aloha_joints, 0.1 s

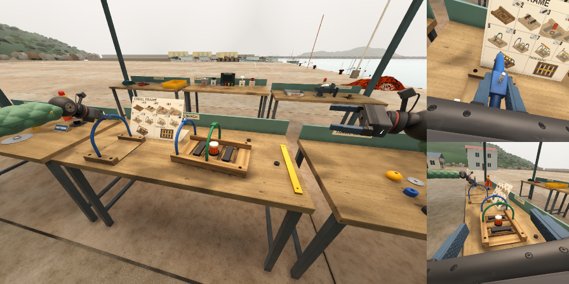R joints -7 63 37 125 -54 53 -50, 581 -456 354, 57 82 -7, 80 -53 26, 110. L joints 101 66 -101 85 -86 34 1, 975 557 224, 79 -24 -56, -30 -96 0, 23. Torso joints 530. Base. Head -4 31. Camera 149 -6 533, 85 -6 -52, -7 -100 0
[1.771, 1.160, -1.760, 1.476, -1.509, 0.594, 0.014, 0.21, -0.129, 1.096, 0.650, 2.178, -0.940, 0.917, -0.867, 1.00, 0.530, 0.000, 0.000, 0.000, -0.073, 0.539]

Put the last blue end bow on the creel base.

[1.809, 1.153, -1.752, 1.509, -1.550, 0.637, 0.080, 0.00, -0.129, 1.096, 0.650, 2.178, -0.940, 0.917, -0.868, 1.00, 0.530, 0.000, 0.000, 0.000, -0.071, 0.538]
